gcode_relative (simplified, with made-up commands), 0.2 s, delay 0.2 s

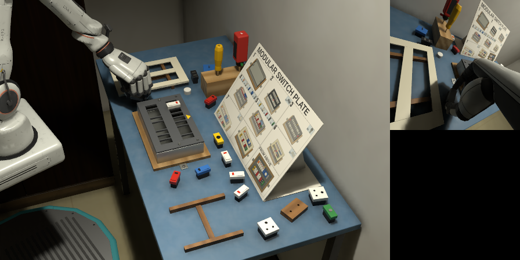R 530 25 41, 3 -3 -100, 57 -82 5, 24, tips 21 34 177, 21 97 179, 9 61 105, -14 57 94, -31 56 84. Base. Camera -160 -1231 1155, 45 59 -67, 79 -61 -1

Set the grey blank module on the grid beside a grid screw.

G91 G1 X-0.5 Y-4.4 Z28.1 A0.0 B0.0 C-2.5 S6.9
M100 (thumb) 1.0 11.7 -4.2
M100 (index) 1.7 -10.0 -3.9
M100 (middle) -0.5 0.2 -2.2
M100 (ring) 0.0 0.0 -1.2
M100 (little) 0.0 1.0 -1.0
